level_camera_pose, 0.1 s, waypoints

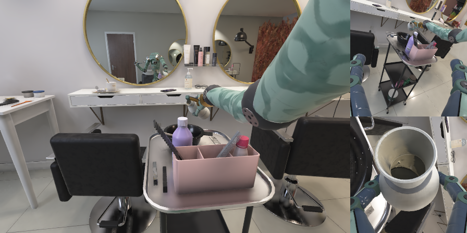R 82 174 651, -23 45 86, 17 -86 49, 49, tips 0 -30 96, 0 30 97. L -308 22 3, 45 7 89, 87 -27 -42, 83, tips 0 50 96, 0 -49 97. Camera 1154, 0 32 95, 100 0 0
R521544413477545586517414549049t500500500i500500500 L423506251545507589587473458083t500500500i500500500

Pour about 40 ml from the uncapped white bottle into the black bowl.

R520539409465554577526427563035t500539481i500449464
